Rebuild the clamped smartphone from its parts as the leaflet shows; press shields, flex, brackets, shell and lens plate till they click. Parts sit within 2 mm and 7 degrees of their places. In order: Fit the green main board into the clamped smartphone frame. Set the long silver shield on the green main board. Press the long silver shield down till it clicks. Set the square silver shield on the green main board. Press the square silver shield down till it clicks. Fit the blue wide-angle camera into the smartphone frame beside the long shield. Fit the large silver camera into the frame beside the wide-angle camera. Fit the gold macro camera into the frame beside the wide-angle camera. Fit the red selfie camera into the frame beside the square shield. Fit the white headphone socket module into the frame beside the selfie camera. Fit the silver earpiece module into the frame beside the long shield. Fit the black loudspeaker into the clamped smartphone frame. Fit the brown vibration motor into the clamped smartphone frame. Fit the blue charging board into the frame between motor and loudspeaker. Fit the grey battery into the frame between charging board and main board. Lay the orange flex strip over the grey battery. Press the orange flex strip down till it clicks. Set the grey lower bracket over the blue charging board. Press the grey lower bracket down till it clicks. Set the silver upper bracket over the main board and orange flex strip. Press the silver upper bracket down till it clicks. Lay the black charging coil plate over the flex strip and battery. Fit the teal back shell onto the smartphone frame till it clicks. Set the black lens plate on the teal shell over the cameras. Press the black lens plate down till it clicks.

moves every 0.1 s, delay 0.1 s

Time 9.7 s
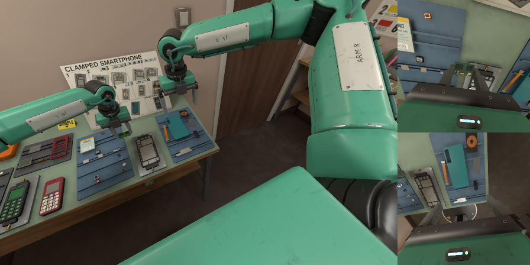C549 R481593361500600500590500544110e573517349 L420626356500600501589500546047e372560275

L550505490500502500500e520501518
L540508491500502499500
L523508494
L508506498
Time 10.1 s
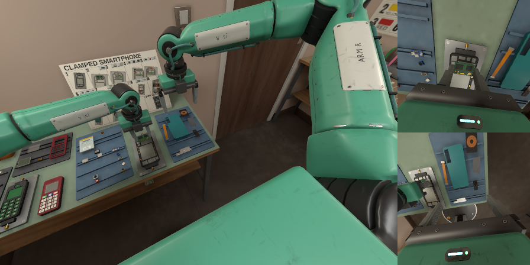C549 R481591361500600500590500544110e573517349 L440628352500600500590500543047e380559282

L500504499500500500500
hold
hold
hold
L500503499
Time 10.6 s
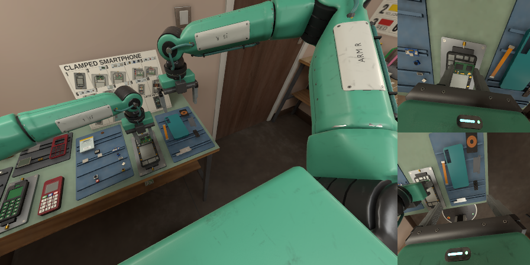C549 R481591361500600500590500544110e573517349 L441630353500600500590500543047e381560283

L499506499
L499505498
L500503498
L500502499
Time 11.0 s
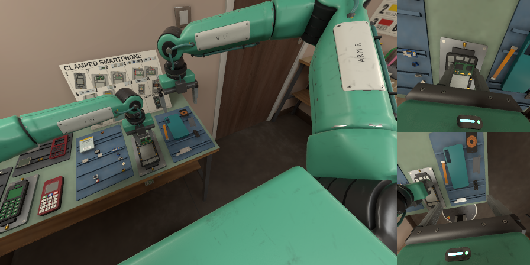C549 R481592361500600500590500544110e573517349 L441632352500600500590500543047e381562283

L500502499
hold
hold
L500500499
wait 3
L500500499500500500510
L500500499500500500503
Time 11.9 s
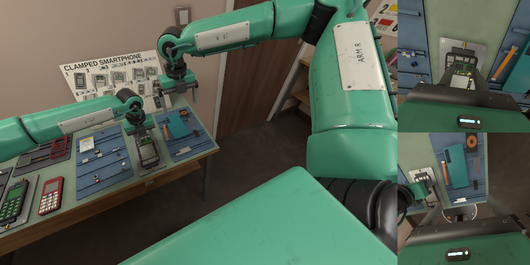C549 R481592361500600500590500544110e573517349 L441632353500600500590500543047e381562283

L500500499
L500493499
L496485497
L482482491
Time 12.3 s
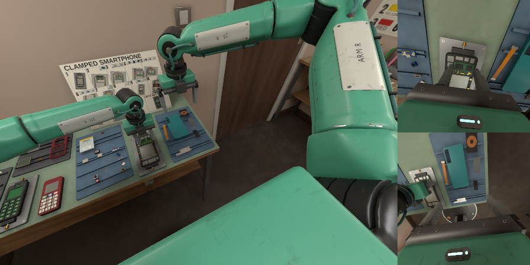C549 R481592361500600500590500544110e573517349 L441632353500600500590500543050e381562283

L465486484500499500477
L451490478500498500500
L444494475
L441497474500499500500
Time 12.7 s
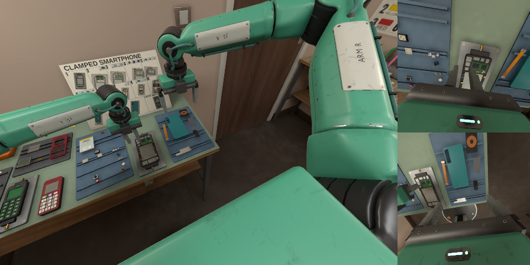C549 R481591361500600500590500544110e573517349 L424625345500600501589500545027e367558269

L440499473500498500500
L441501473500498500500e472497458
L444503474500498500500
L450506478
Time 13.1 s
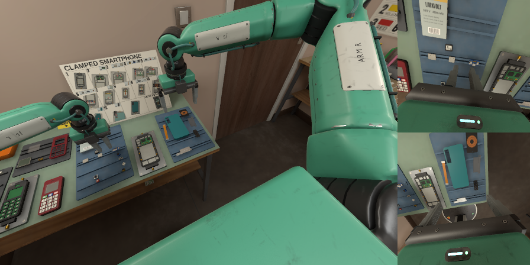C549 R481592361500600500590500544110e573517349 L398626334500600501588499547027e354557249

L460511482499499500500
L476511489
L493509496
L501505499
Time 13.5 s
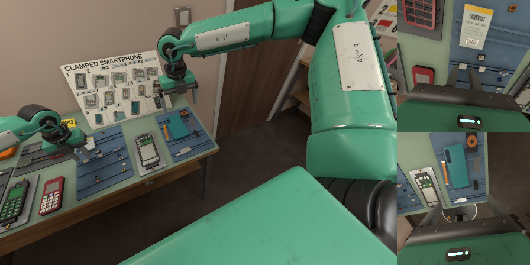C549 R481592361500600500590500544110e573517349 L384630328501600501588499548027e350559242

hold
hold
hold
L500503500
L501506501
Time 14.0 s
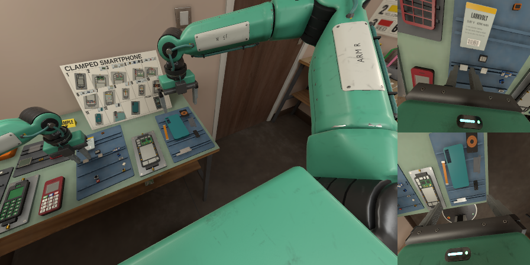C549 R481592361500600500590500544110e573517349 L384632328500600500588499548027e350560242

L501506500
L500504499
hold
hold
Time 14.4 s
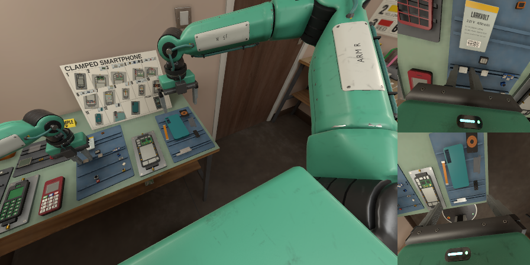C549 R481592361500600500590500544110e573517349 L384635328501600500588499548027e350561242

L501499500500500501488
hold
hold
hold
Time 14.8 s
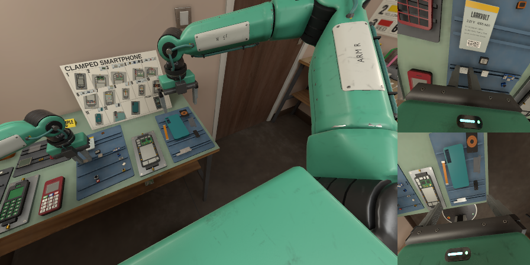C549 R481592361500600500590500544110e573517349 L384635328500600500588500548020e351561243

hold
L501499499500500500495
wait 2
L500491499
L503483500
L517482507
L533487515500501500500
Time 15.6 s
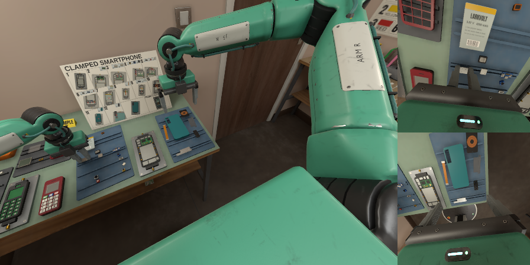C549 R481592361500600500590500544110e573517349 L385630329500600500587500549020e351559244

L546490521e518497536
L553492524500502500500e523495542
L557494525501502500500
L557497525501502500500
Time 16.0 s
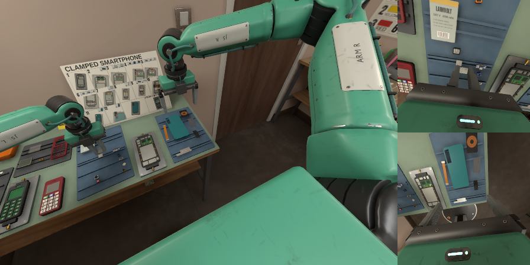C549 R481592361500600500590500544110e573517349 L405626338500600500589500546020e361557261

L555499525
L554502524500501499500
L548505521501502500500
L538508517
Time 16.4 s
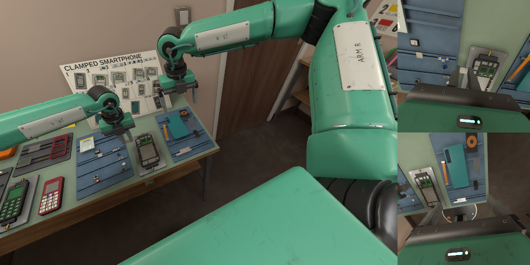C549 R481592361500600500590500544110e573517349 L427626348500600500589500545020e372559274

L522508509
L507507501
L500505498
L499501498500500499500
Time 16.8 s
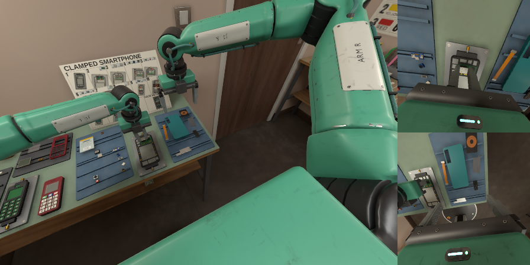C549 R481592361500600500590500544110e572517349 L437630353499600501590500544020e379561281

L499499499
hold
hold
hold
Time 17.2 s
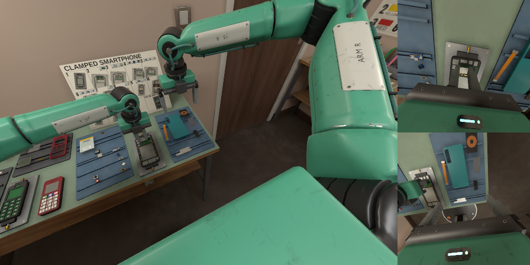C549 R481592361500600500590500544110e573517349 L437631353500600501590500544020e379562281

L500500498
L500502498
L500502499
L500501499
L500501499
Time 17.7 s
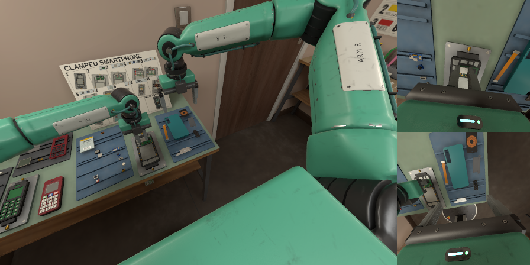C549 R481592361500600500590500544110e573517349 L437632353500600501590500544020e379562281

L500501499
hold
hold
R500499499 L500500499500500500510
L500500499500500500503
